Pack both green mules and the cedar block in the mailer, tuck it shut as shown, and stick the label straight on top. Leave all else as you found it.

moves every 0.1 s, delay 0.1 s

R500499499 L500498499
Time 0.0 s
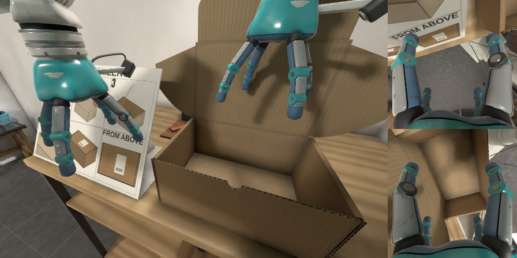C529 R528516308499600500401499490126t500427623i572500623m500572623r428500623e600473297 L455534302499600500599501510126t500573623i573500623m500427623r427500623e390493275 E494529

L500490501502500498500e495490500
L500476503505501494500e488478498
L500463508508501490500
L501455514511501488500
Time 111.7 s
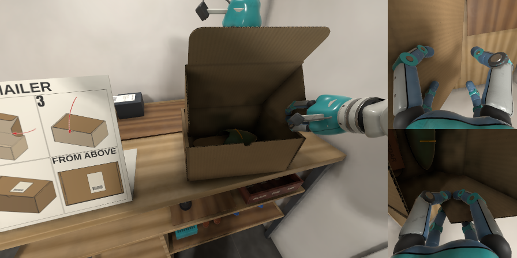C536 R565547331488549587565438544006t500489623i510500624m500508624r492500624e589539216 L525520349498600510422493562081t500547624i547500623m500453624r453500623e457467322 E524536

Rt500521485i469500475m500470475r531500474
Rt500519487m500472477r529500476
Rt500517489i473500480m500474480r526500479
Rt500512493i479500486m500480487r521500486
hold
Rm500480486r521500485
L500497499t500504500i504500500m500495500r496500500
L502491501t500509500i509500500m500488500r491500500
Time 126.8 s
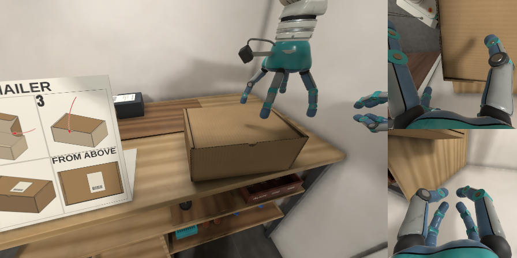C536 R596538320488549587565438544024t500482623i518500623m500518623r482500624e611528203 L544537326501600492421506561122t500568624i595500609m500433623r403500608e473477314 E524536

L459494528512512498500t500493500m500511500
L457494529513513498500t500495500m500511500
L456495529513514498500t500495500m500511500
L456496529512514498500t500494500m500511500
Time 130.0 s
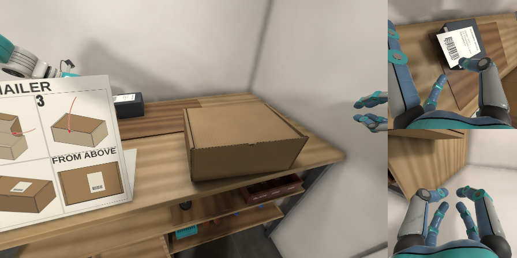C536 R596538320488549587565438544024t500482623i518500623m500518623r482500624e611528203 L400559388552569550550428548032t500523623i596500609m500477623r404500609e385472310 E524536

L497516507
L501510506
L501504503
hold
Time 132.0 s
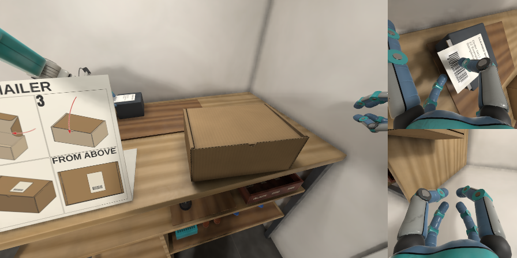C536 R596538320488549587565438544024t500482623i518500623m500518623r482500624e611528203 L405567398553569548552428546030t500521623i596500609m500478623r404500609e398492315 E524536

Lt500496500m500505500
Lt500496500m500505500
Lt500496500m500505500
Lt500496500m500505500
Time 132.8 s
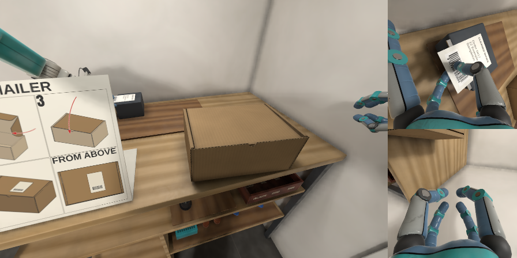C536 R596538320488549587565438544024t500482623i518500623m500518623r482500624e611528203 L405567398553569548552428546010t500512623i596500609m500489623r404500609e398492315 E524536

Lt500501500m500506500
L500499499m500506500
Lt500496498m500504497
Lt500492497i497500503m500507495r502500502
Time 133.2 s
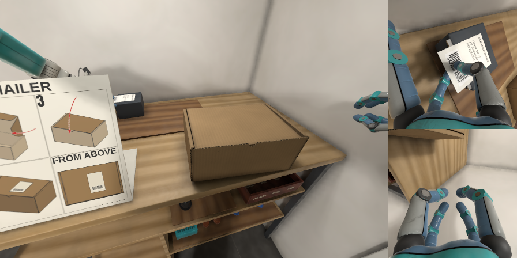C536 R596538320488549587565438544024t500482623i518500623m500518623r482500624e611528203 L405567398553569548552428546005t500513623i596500609m500495624r404500609e398492315 E524536

L498493498i495500504m500507494r504500503
L496488497499499500500t500492497i495500504m500507495r505500504
L499482497i495500504m500508495r505500504
L503478497500500500500t500493497i495500504m500509495r505500504
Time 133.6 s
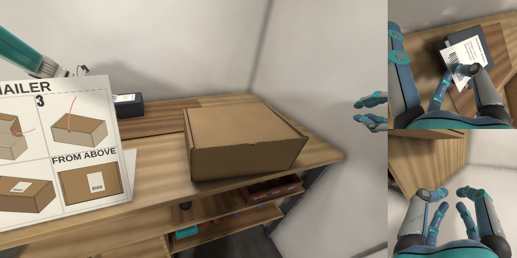C536 R596538320488549587565438544024t500482623i518500623m500518623r482500624e611528203 L404564398553570548551428547000t500509622i591500613m500497621r408500612e397488315 E524536

L506474497t500493496i495500504m500510494r505500504
L509472497i494500504r506500504
L510469497r505500504
L509471498i497500502
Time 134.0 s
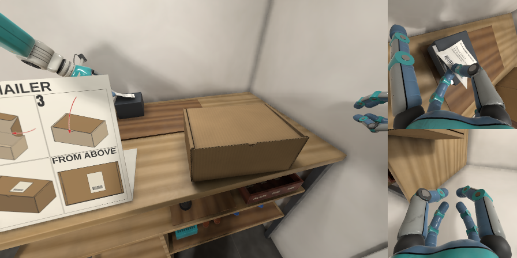C536 R596538320488549587565438544024t500482623i518500623m500518623r482500624e611528203 L407554397553570548551428547000t500507622i587500616m500498621r413500616e393474315 E524536

L505481498i496500502r504500502
Lt500493496i496500502r502500501
hold
L500499500i496500502m500508495r503500501
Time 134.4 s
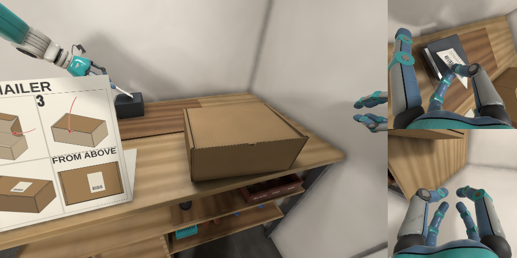C536 R596538320488549587565438544024t500482623i518500623m500518623r482500624e611528203 L409547396553570548551428547000t500507622i581500619m500498621r418500619e391466314 E524536

hold
Li496500502r503500502
L503492499r504500502
L508481498501499500500
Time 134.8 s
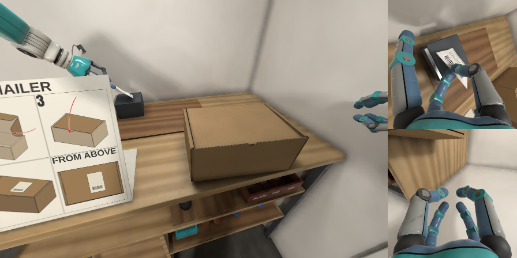C536 R596538320488549587565438544024t500482623i518500623m500518623r482500624e611528203 L410547396553570548551428547000t500507622i578500621m500498621r421500620e391466314 E524536

L519473497503497501500r501500500
L534473495506494501500i499500500r501500500
L544476493507492501500
L547478492507491501500
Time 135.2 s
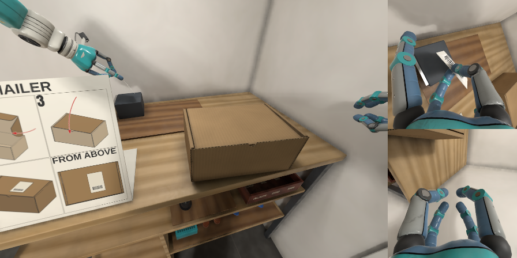C536 R596538320488549587565438544024t500482623i518500623m500518623r482500624e611528203 L421537395549567556549426546000t500507622i576500622m500498621r423500621e388456311 E524536

L547480492507491501500
L545482492507492501500
L543483491506492501500
L544483488505490501500
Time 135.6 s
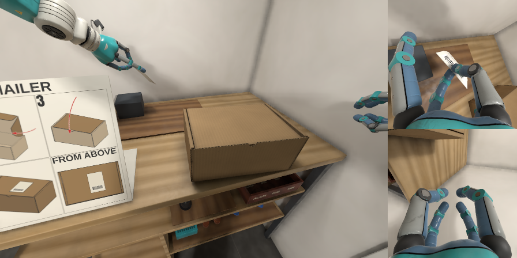C536 R596538320488549587565438544024t500482623i518500623m500518623r482500624e611528203 L439530393541562567545422544000t500507622i576500622m500498621r424500621e383456307 E524536

L547485483503487501500e515508513
L547489477499485501500t500492496m500507496r501500500
L545491473497484501500
L543493471496483501500
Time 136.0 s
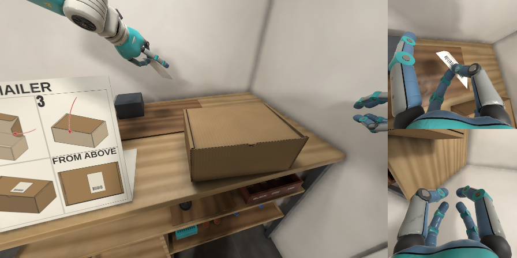C536 R596539320488549587565438544024t500482623i518500623m500518623r482500624e611528203 L461524384525561576536422551000t500507622i576500622m500498621r425500622e388460312 E524536

L543494471496483501500e543501522
L543494471496484501500e551496521
L543494472496484501500e555498518
L543494472496483501500
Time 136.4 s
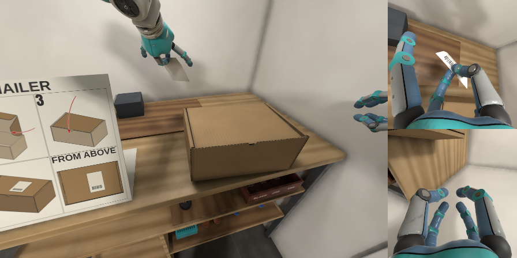C536 R596538320488549587565438544024t500482623i518500623m500518623r482500624e611528203 L480521371505565576523426563000t500507622i576500622m500498621r425500622e407461321 E524536

L543494472495483501500
L543494473495484501500
L541496476496485502500
L538498480495487504500
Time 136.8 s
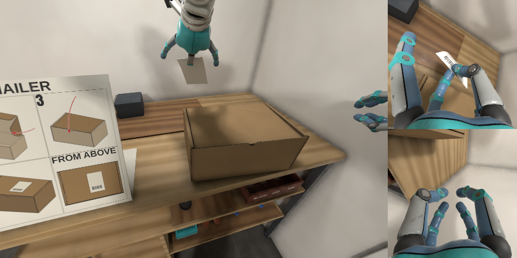C536 R596538320488549587565438544024t500482623i518500623m500518623r482500624e611528203 L498519360486570570507430571000t500507622i576500622m500498621r425500622e433463325 E524536

L536499483495489505500
L535500484495490505500
L535500484494490505500
L536500484494489505500e554500477
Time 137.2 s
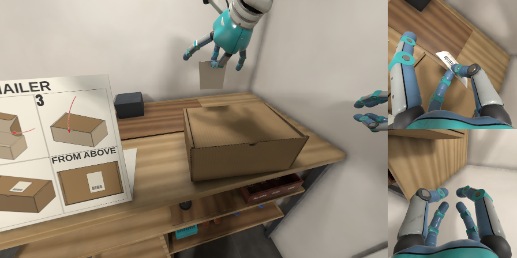C536 R596538320488549587565438544024t500482623i518500623m500518623r482500624e611528203 L514520352469574560499436577000t500507622i576500622m500498621r425500622e457466322 E524536

L535502484495490505500
L533505485496491504500
L526510487497493503500
L518513489499496501500
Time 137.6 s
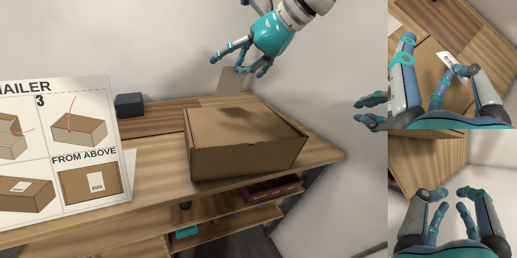C536 R596538320488549587565438544024t500482623i518500623m500518623r482500624e611528203 L529522345456575549491442581000t500507622i576500622m500498621r425500622e480468310 E524536

L510513492500499500500
L504507497
hold
hold
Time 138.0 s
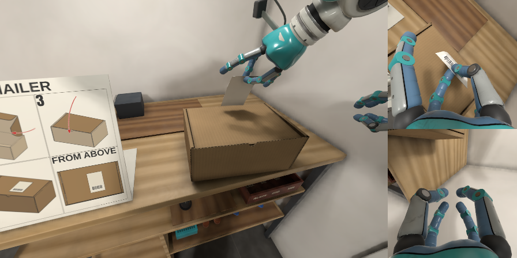C536 R596538320488549587565438544024t500482623i518500623m500518623r482500624e611528203 L533527343454575548490442581000t500507622i576500622m500498621r425500622e488473302 E524536

hold
Lt500492495m500506497
L500503498499500500500
L500513496498499500500
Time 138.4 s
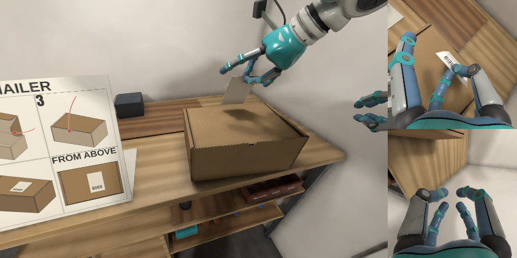C536 R596538320488549587565438544024t500482623i518500623m500518623r482500624e611528203 L533527343455575548490442581000t500507622i576500622m500498621r425500622e488473302 E524536

L500521493496499499500t500492495m500507496
L501519487493500499500
L502516483491500499500t500493496m500512492
L502514483490500498500
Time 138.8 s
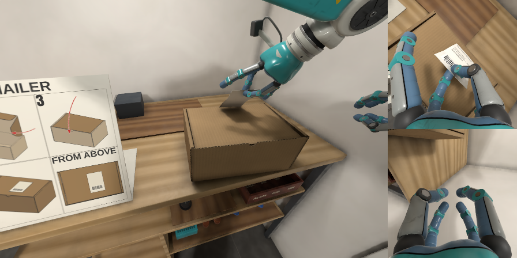C536 R596538320488549587565438544024t500482623i518500623m500518623r482500624e611528203 L534535339455579541489450586000t500506621i576500622m500496622r425500622e489477301 E524536

L501513486489500498500t500494497
L500513488490500498500m500511493
L500512490491501496500
L500509492493502493500
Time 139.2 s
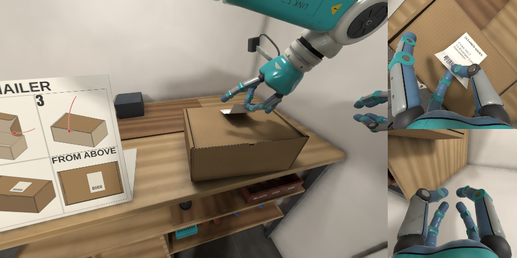C536 R596538320488549587565438544024t500482623i518500623m500518623r482500624e611528203 L534542333458586528488464592000t500506622i576500622m500497622r425500622e489480301 E524536

L499506494494502492500
L499505495495502491500
L499505495495502491500
L499505496496502491500
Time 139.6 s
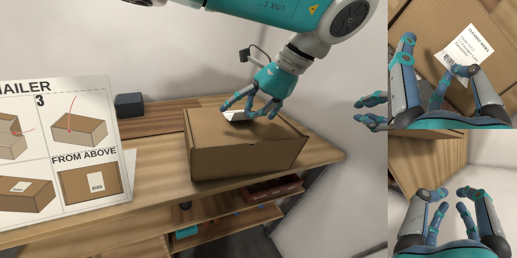C536 R596538320488549587565438544024t500482623i518500623m500518623r482500624e611528203 L535546330470593521487474596000t500506622i576500622m500497622r425500622e482482307 E524536

L499504497496502491500
L499503497496502490500
L499503498497502490500
L499503498497502491500
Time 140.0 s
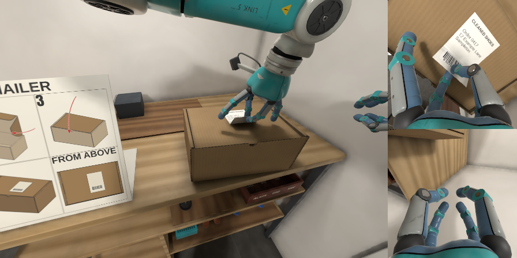C536 R596538320488549587565438544024t500482623i518500623m500518623r482500624e611528203 L535548329484597517487481597000t500506622i576500622m500497622r425500622e473484312 E524536

L499501498498501493500
L499500498
hold
hold
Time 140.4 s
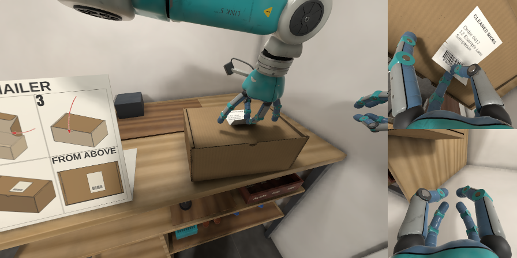C536 R596538320488549587565438544024t500482623i518500623m500518623r482500624e611528203 L535550329492599515487484598000t500506622i576500622m500496622r425500622e468485315 E524536

L499501499495500498500
L499503499491501497500
L499505500490501496500
L499508500491500496500
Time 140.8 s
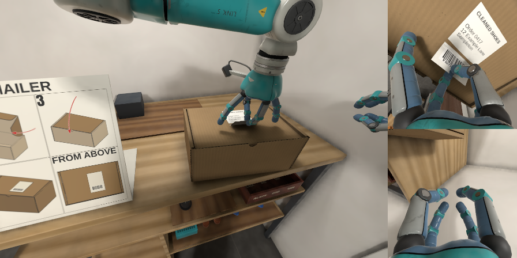C536 R596538320488549587565438544024t500482623i518500623m500518623r482500624e611528203 L535550329495600506487493599000t500506621i576500622m500495623r425500622e467486316 E524536

L499509500491500496500t500496498m500515491
L499509499492500497500t500495498
L499509499494500498500
L499509498
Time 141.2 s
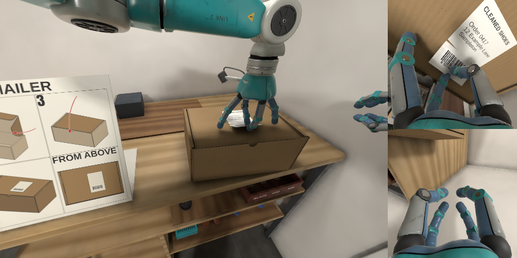C536 R596538320488549587565438544024t500482623i518500623m500518623r482500624e611528203 L535552329501600495487505599002t500503619i576500622m500487626r425500622e465489316 E524536

hold
L500506497
hold
hold
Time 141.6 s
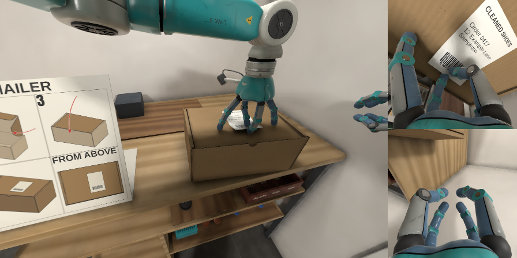C536 R596538320488549587565438544024t500482623i518500623m500518623r482500624e611528203 L535553329501600494487506599004t500501618i576500622m500484628r425500622e465490316 E524536

L500506495499501501500t500499500
L500506494t500506502i505500498m500516490r495500498
L500506492t500517504i512500494m500499495r485500492
L500506492t500525505i516500491m500487496r484500491
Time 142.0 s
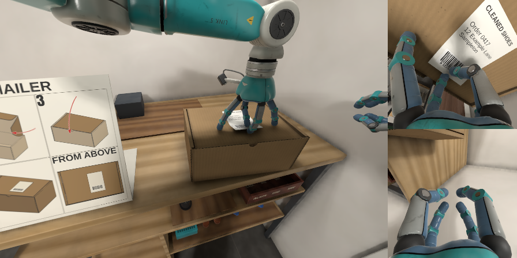C536 R596538320488549587565438544024t500482623i518500623m500518623r482500624e611528203 L535554328500600494487506599004t500503618i578500621m500485627r423500621e465490315 E524536

L500504492t500526506m500484497r485500490
L500502494t500529507i508500494m500482497r490500492
L500501494t500523503i506500495m500485498
L500501494t500523504i505500496m500483500
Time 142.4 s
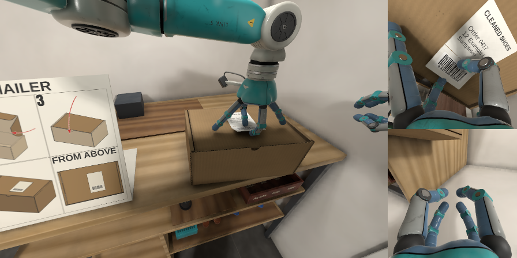C536 R596538320488549587565438544024t500482623i518500623m500518623r482500624e611528203 L535554326500600494487506599027t500520620i591500613m500479621r407500611e465490315 E524536

L500501494t500521505m500482502
L500502494t500514504m500488503
L500502493t500502502m500498502r501500501
L499504496t500492499i497500502m500514498r503500503
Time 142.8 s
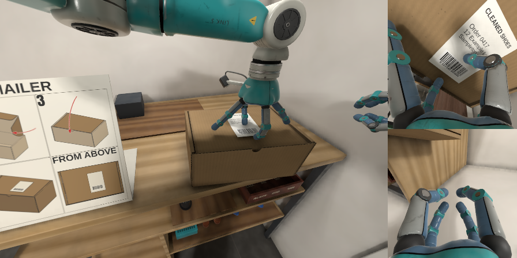C536 R596538320488548587565438543024t500482623i518500623m500518623r482500624e611528204 L535553324500600494487506599055t500534622i596500609m500466622r404500608e465490316 E524536

L499504497t500488498i494500505m500518496r505500504
L500503494i493500506r505500504
L500501493t500502502i503500497m500493502r498500498
L500500495t500507503i504500496m500489504
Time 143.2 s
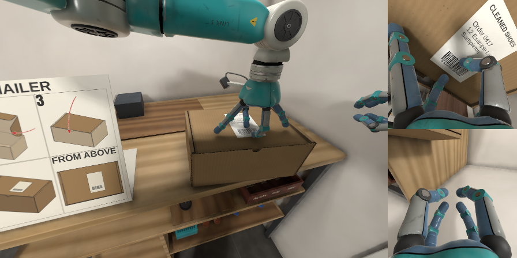C536 R596538320488549587565438544024t500482623i518500623m500518623r482500624e611528203 L535554323500600494487506599029t500524620i589500614m500481619r408500612e464491315 E524536

Lt500509504
Lt500508503i505500496
Lt500509503
Lt500509503
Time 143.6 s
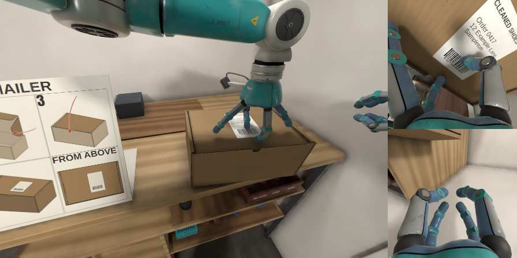C536 R596538320488548587565438544024t500482623i518500623m500518623r482500624e611528204 L536554322500600493487507599042t500526622i595500610m500471623r405500609e465491315 E524536

L499501500t500510503
L499498498
L499494498t500510503
L499487500r499500500
